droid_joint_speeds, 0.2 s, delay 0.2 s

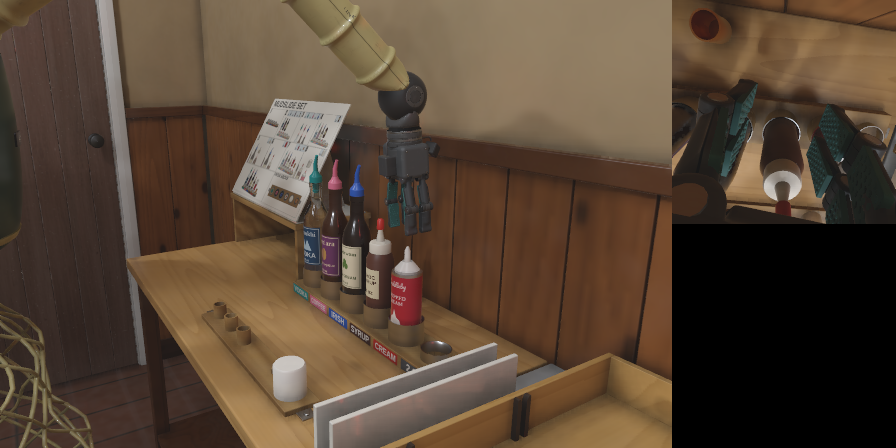R joints 127 19 5 82 -23 -42 4, 876 -391 213, 8 -1 -100, -2 -100 1, 54. Torso joints 713. Camera 364 -1266 481, 37 89 -26, 92 -39 -1

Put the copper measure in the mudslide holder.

[-0.23, -0.05, 0.25, -0.13, -0.18, 0.03, -0.54, 0.51, 0.000]
